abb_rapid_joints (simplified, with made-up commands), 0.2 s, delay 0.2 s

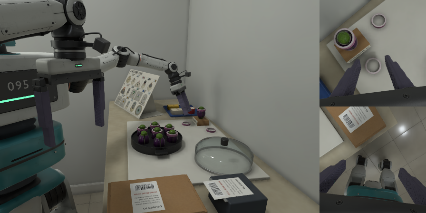R joints 109 5 -74 101 -67 102 -79, 302 41 257, 0 0 -100, 0 -100 0, 128. L joints 48 109 -77 55 137 -60 126, 249 812 95, 41 7 -91, 17 -99 0, 59. Torso joints 372. Base. Camera 707 -259 455, -49 82 -28, 85 52 2
T_ROB_R: MoveAbsJ [109.3,5.0,-74.4,101.2,-67.3,102.2,-78.6], v10, fine, tool0;
T_ROB_R: g_MoveTo 128.0;
T_ROB_L: MoveAbsJ [48.1,108.7,-77.0,54.6,137.0,-59.9,126.1], v10, fine, tool0;
T_ROB_L: g_MoveTo 59.1;
Set_torso [372.2];
Set_base [0.0,0.0,0.0];

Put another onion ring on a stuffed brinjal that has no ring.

T_ROB_R: MoveAbsJ [109.3,4.9,-74.4,101.1,-67.2,102.3,-78.7], v10, fine, tool0;
T_ROB_L: MoveAbsJ [48.4,107.7,-78.4,53.6,137.5,-58.8,125.6], v30, fine, tool0;
